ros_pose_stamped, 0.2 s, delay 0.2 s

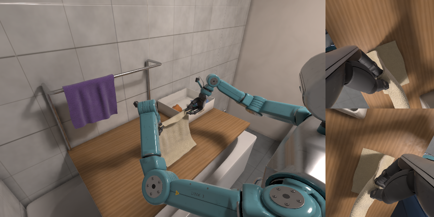R 616 -113 256, 36 82 -44, -18 -40 -90, 0, tips 14 36 125, 22 49 125, 5 48 126. L 616 110 258, 36 -82 -44, 18 -40 90, 0, tips 14 -38 125, 21 -50 126, 4 -49 126. Base. Camera 109 539 762, 64 -57 -51, -67 -74 -1
right_pose: {position: {x: 0.6156, y: -0.1129, z: 0.2564}, orientation: {x: -0.830, y: 0.177, z: -0.108, w: 0.517}}
right_gripper: {position: 0.0000}
right_thumb: {thumb_x: 0.0142, thumb_y: 0.0364, thumb_z: 0.1249}
right_index: {index_x: 0.0223, index_y: 0.0487, index_z: 0.1251}
right_middle: {middle_x: 0.0048, middle_y: 0.0483, middle_z: 0.1262}
left_pose: {position: {x: 0.6161, y: 0.1097, z: 0.2576}, orientation: {x: 0.831, y: 0.172, z: 0.107, w: 0.518}}
left_gripper: {position: 0.0000}
left_thumb: {thumb_x: 0.0136, thumb_y: -0.0378, thumb_z: 0.1252}
left_index: {index_x: 0.0208, index_y: -0.0504, index_z: 0.1256}
left_middle: {middle_x: 0.0040, middle_y: -0.0493, middle_z: 0.1264}
base: {forward: 0.0000, left: 0.0000, turn_left: 0.000}

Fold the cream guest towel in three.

right_pose: {position: {x: 0.6339, y: -0.1125, z: 0.2387}, orientation: {x: -0.837, y: 0.179, z: -0.108, w: 0.506}}
right_thumb: {thumb_x: 0.0160, thumb_y: 0.0503, thumb_z: 0.1205}
right_index: {index_x: 0.0204, index_y: 0.0391, index_z: 0.1206}
right_middle: {middle_x: 0.0049, middle_y: 0.0427, middle_z: 0.1232}
left_pose: {position: {x: 0.6350, y: 0.1094, z: 0.2399}, orientation: {x: 0.838, y: 0.177, z: 0.105, w: 0.506}}
left_thumb: {thumb_x: 0.0165, thumb_y: -0.0527, thumb_z: 0.1204}
left_index: {index_x: 0.0198, index_y: -0.0403, index_z: 0.1220}
left_middle: {middle_x: 0.0046, middle_y: -0.0432, middle_z: 0.1232}
base: {forward: 0.0002, left: 0.0000, turn_left: 0.000}
